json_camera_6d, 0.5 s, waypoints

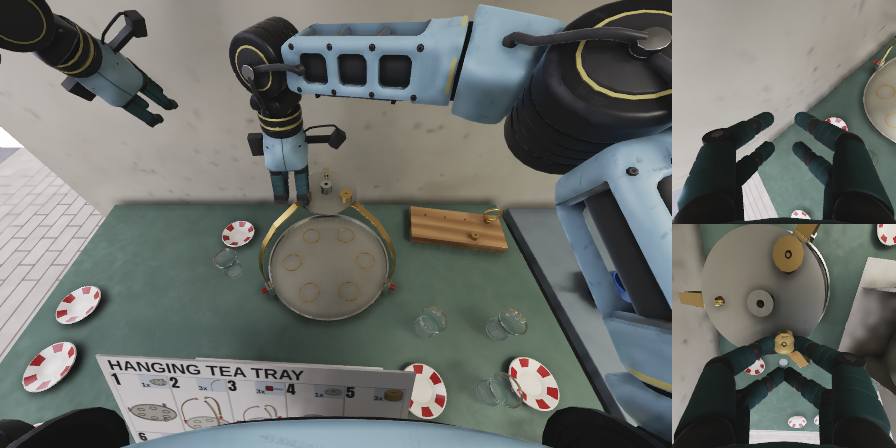R -76 -57 464, 0 62 79, 7 79 -61, 16, tips 19 -16 130, 19 17 130, -19 5 127, -19 -5 127. L -326 -219 452, 0 -4 100, 71 71 3, 21, tips 19 18 131, 19 -18 131, -19 -18 131, -19 18 131. Base. Head 0 52. Camera 632, 0 -61 -79
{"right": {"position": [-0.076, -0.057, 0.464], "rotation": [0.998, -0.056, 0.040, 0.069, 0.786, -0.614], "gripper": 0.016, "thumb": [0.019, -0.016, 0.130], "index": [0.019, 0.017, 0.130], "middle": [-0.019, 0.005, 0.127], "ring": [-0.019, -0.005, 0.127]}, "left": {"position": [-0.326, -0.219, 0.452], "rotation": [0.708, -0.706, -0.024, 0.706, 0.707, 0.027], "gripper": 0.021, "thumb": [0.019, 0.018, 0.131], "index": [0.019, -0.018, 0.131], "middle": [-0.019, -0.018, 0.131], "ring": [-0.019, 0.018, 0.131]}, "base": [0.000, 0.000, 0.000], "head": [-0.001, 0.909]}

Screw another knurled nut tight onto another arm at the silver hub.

{"right": {"position": [-0.075, -0.064, 0.469], "rotation": [0.928, 0.293, -0.230, -0.372, 0.734, -0.568], "gripper": 0.001, "thumb": [0.019, 0.009, 0.117], "index": [0.019, -0.021, 0.107], "middle": [-0.019, -0.022, 0.108], "ring": [-0.019, 0.022, 0.108]}, "left": {"position": [-0.326, -0.219, 0.452], "rotation": [0.708, -0.706, -0.024, 0.706, 0.707, 0.027], "gripper": 0.021, "thumb": [0.019, 0.019, 0.131], "index": [0.019, -0.019, 0.131], "middle": [-0.019, -0.019, 0.131], "ring": [-0.019, 0.018, 0.131]}, "base": [0.000, 0.000, 0.000], "head": [-0.001, 0.909]}
